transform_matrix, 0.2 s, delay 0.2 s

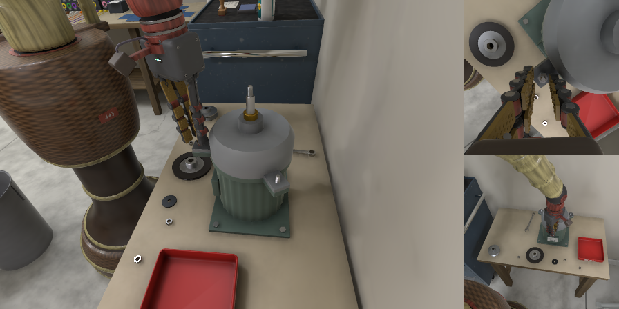R 593 -37 909, 8 4 -100, 98 -16 8, 20. Camera 881 -316 1191, -45 60 -66, 83 55 -6
matrix: 0.158 0.984 0.082 0.593 0.986 -0.161 0.037 -0.037 0.049 0.076 -0.996 0.909; gripper: 0.020

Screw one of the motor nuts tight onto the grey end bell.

matrix: -0.694 0.715 0.081 0.594 0.719 0.694 0.041 -0.037 -0.027 0.087 -0.996 0.908
